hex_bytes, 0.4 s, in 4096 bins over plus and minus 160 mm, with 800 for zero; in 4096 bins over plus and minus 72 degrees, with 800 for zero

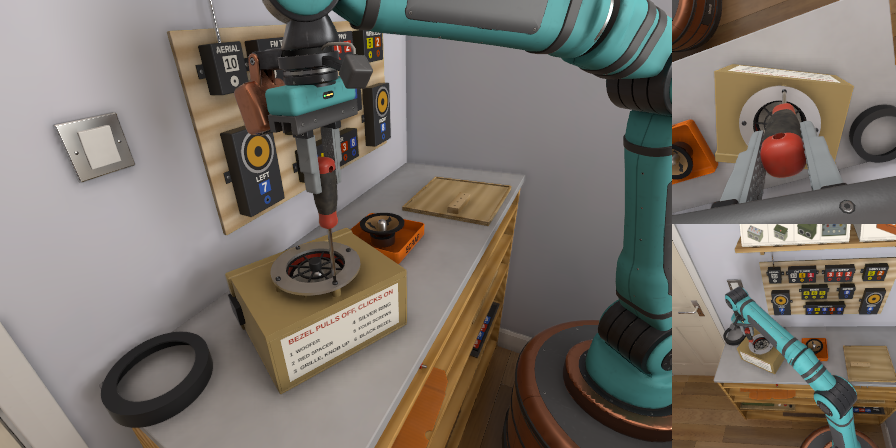R -33 163 450, 0 100 0, -64 0 -77, 30. Camera 1301, -5 46 89, 99 10 0

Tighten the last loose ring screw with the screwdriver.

7FA81B8027FC808D1FCED
